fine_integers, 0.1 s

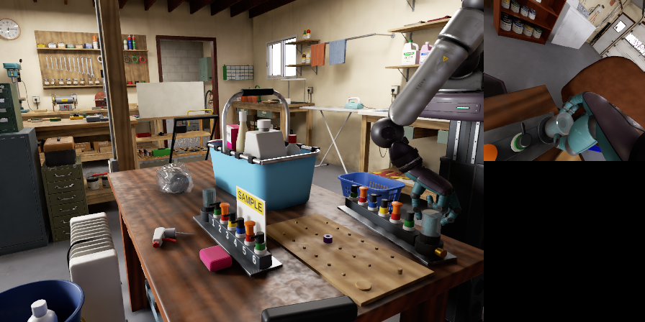R 407 186 105, 0 0 -100, -53 85 0, 37, tips 15 21 124, 24 73 125, 6 73 125, -10 40 65, -21 39 59. Base. Camera 1166 652 435, -44 -87 -22, -89 45 -3
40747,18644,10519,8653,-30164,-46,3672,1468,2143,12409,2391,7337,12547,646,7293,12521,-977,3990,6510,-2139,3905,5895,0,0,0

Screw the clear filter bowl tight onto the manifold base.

40752,18617,10548,2874,-31244,-42,2094,1585,3581,12156,2257,6456,12361,635,6402,12297,-978,3990,6284,-2039,4005,5595,-2,-15,0
